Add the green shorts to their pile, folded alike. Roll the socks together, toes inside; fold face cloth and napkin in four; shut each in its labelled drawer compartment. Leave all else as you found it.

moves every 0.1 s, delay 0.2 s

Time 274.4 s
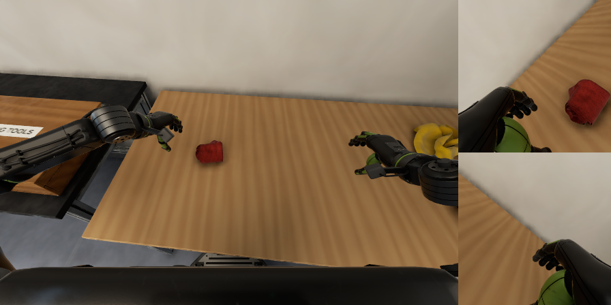C554 R596605325503596528507471596073t515503624i521591625m504591625r488591622l473590609e627513245 L453605345504599512470512405064t515491625i521412626m504412625r487411622l472409609e379566277 E500554

R491495501499493501500i500496500m500495500e497495501 L481492492502502500500t500504500i500501500m500502500l500502500
R492496501500494500500t500502500i500498500r500497500l499500499 L484492493501502499500t500503500i500499500m500501500r500502500
R494497501500495500500t500499500m500498500 L488494494501502499500t500505500i500499500m500501500
R497497501500497500500i500499500 L491496496
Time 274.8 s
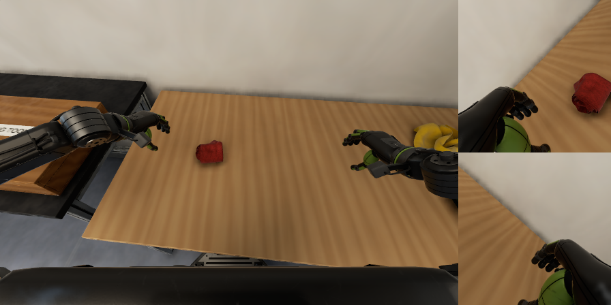C554 R592603326499596526497474596061t515510624i521585625m504586625r488587622l473585610e626510246 L444601342505599515467516407056t515487625i521417626m504415625r487414622l473413609e373561267 E500554

R499498500 L495498498501500500500
hold
hold
Lm500499500
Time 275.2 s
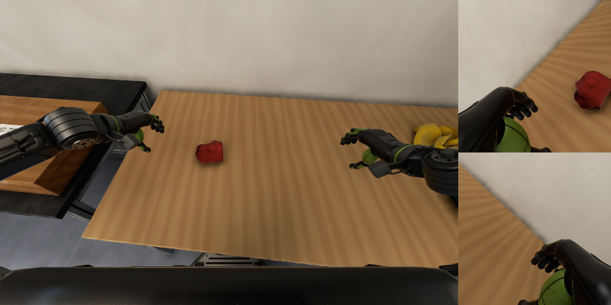C554 R591603326499596526493474596060t515510624i521584625m504585625r488585622l473584611e625509246 L441600341506598517466518408059t515490625i521416626m504416625r488415622l473413609e371558262 E500554

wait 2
B500498500
B499492498
B498482496
R503500499 B496473494
B495465492
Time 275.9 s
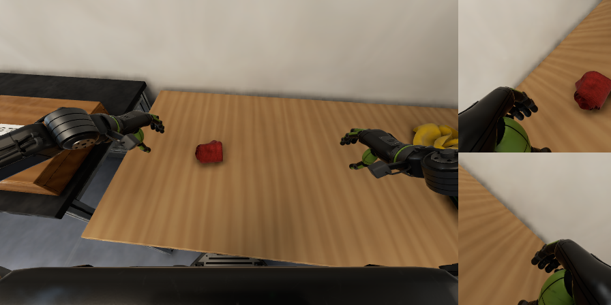C554 R591602326499596526493474596060t515510624i521584625m504585625r488585622l473584611e627509246 L442600341506598517466518408060t515490625i521416626m504415625r488415622l472413609e372558261 E500554

B494457490
B493451489
B492446488
B492442487
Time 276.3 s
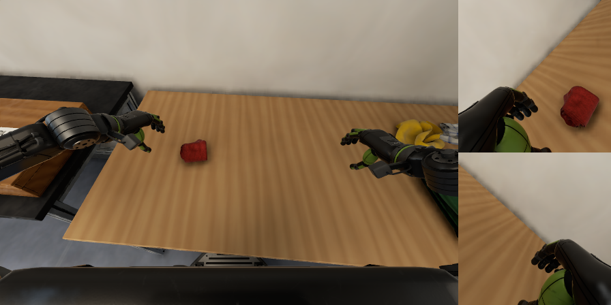C554 R591603326499596526493474596060t515510624i521584625m504585625r488585622l473584611e629510245 L442600341506598517466518408060t515490625i521416626m504415625r488415622l473413609e375558262 E500554

B492440486
B492439486
B491439487
B491441487
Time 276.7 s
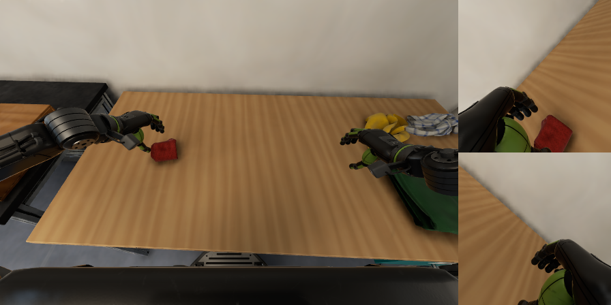C554 R591603326499596526493474596060t515510624i521584625m504585625r488585622l473584611e626509246 L441600341506598517466517408060t515490625i521416626m504415625r488415622l473413609e371558261 E500554

B492444487
B493449488
B494455490
B495462492
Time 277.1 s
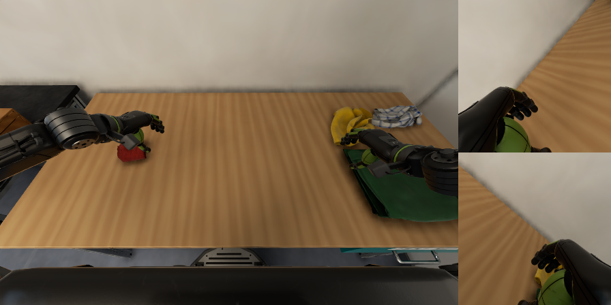C554 R590603326498596526493474596060t515510624i521584625m504585625r488585622l473584611e625509246 L441600341505598517466517408060t515490625i521416626m504415625r488415622l473413609e370558262 E500554

B496469493
B497478495
B498487497
B500494499
